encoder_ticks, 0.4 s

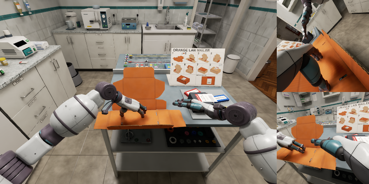R joints 31 44 -6 118 64 -63 37, 642 -228 941, -1 64 -77, 100 2 1, 55, tips 98 90 117, 34 161 136, 6 172 141. L joints 64 31 -46 98 70 -69 -51, 720 36 872, 25 -3 -97, -1 100 -3, 103, tips 17 5 153, 28 -119 154, 6 -119 154. Torso joints 481. Base. Head 0 38. Camera 199 0 1457, 79 0 -62, 0 -100 0
2397,2545,1978,3387,2772,1337,2469,55,98,90,117,34,161,136,6,172,141,2782,2406,1530,3161,2841,1261,1472,103,17,5,153,28,-119,154,6,-119,154,481,0,0,2048,2049,2481

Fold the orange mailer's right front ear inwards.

2401,2544,1976,3384,2772,1336,2469,119,23,-9,154,30,130,153,6,130,154,2774,2405,1532,3147,2852,1270,1454,101,22,3,153,29,-119,155,6,-118,154,481,0,0,2048,2049,2481
